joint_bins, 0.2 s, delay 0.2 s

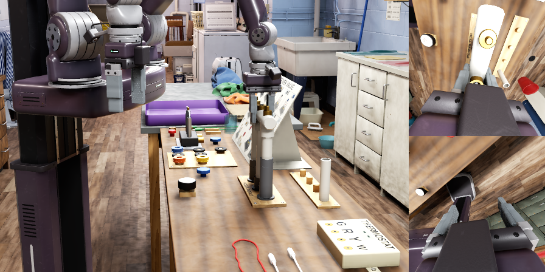R joints 29 -16 26 137 0 34 -28, 234 -283 321, 0 0 -100, 0 -100 0, 94. L joints -5 31 12 114 -1 22 121, 415 158 212, 1 1 -100, 91 42 1, 35. Torso joints 824. Base. Camera 759 -1335 527, -31 92 -23, 95 32 0

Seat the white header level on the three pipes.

128 128 128 128 128 128 128 255 128 130 129 127 128 125 128 0 128 128 128 128
